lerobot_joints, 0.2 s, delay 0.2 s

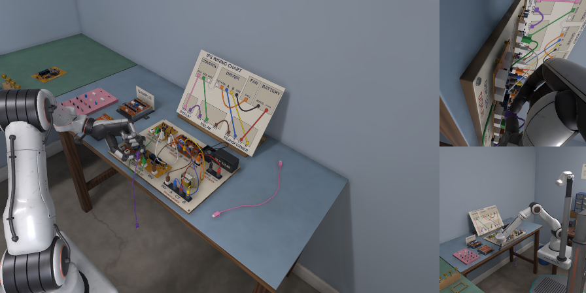R joints -53 38 97 -101 106 33, 535 230 869, 0 -90 -44, 100 -4 9, 0, tips 24 51 154, 26 80 156, 9 64 89, -15 61 79, -31 59 72. Torso joints 412. Base. Camera 10 -487 1719, 62 42 -66, 63 -77 11
{"j1.pos": -53.2, "j2.pos": 38.3, "j3.pos": 96.6, "j4.pos": -101.4, "j5.pos": 106.0, "j6.pos": 33.4, "grip.pos": 0, "thumb_x.pos": 24.2, "thumb_y.pos": 51.4, "thumb_z.pos": 154.0, "index_x.pos": 25.8, "index_y.pos": 80.4, "index_z.pos": 156.4, "middle_x.pos": 9.5, "middle_y.pos": 63.6, "middle_z.pos": 88.9, "ring_x.pos": -14.7, "ring_y.pos": 61.1, "ring_z.pos": 79.4, "little_x.pos": -31.1, "little_y.pos": 59.0, "little_z.pos": 72.4, "t1.pos": 412.1, "forward.pos": 0.0, "left.pos": 0.0, "turn_left.pos": 0.0}

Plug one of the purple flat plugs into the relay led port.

{"j1.pos": -53.3, "j2.pos": 39.1, "j3.pos": 96.4, "j4.pos": -102.1, "j5.pos": 107.0, "j6.pos": 33.9, "grip.pos": 0, "thumb_x.pos": 26.5, "thumb_y.pos": 59.0, "thumb_z.pos": 151.2, "index_x.pos": 26.8, "index_y.pos": 72.4, "index_z.pos": 152.5, "middle_x.pos": 9.5, "middle_y.pos": 63.6, "middle_z.pos": 88.7, "ring_x.pos": -14.3, "ring_y.pos": 60.8, "ring_z.pos": 79.1, "little_x.pos": -30.4, "little_y.pos": 59.0, "little_z.pos": 72.5, "t1.pos": 411.9, "forward.pos": 0.0, "left.pos": 0.0, "turn_left.pos": 0.0}
